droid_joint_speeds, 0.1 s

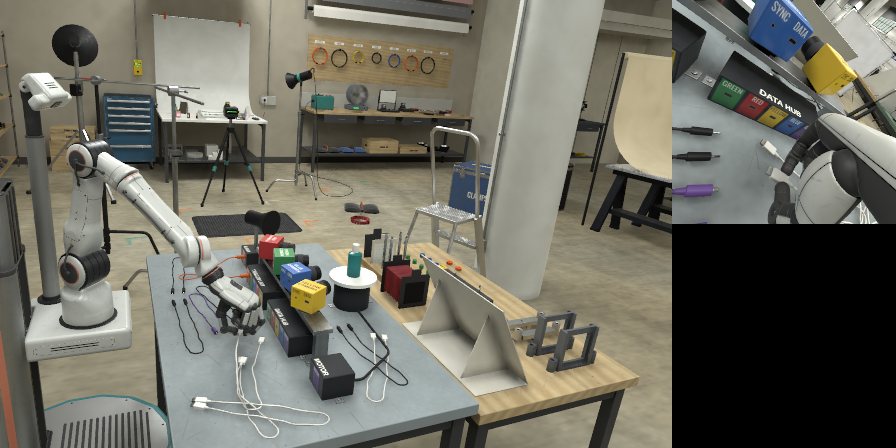R joints 42 3 124 19 19 -49, 483 -336 35, -4 -12 -99, 93 -37 1, 2, tips 24 49 154, 26 82 157, 9 63 90, -14 60 81, -31 59 72. Torso joints 372. Base. Camera 190 -1634 836, 38 87 -31, 92 -38 8

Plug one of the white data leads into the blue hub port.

[-0.11, -0.06, 0.03, -1.48, -0.04, 2.04, 1.00, 0.000, 0.000, 0.000, 0.000, 0.000, 0.000, 0.000, 0.000, 0.000, 0.000, 0.000, 0.000, 0.000, 0.000, 0.000, 0.000, 0.000, 0.000, 0.00]
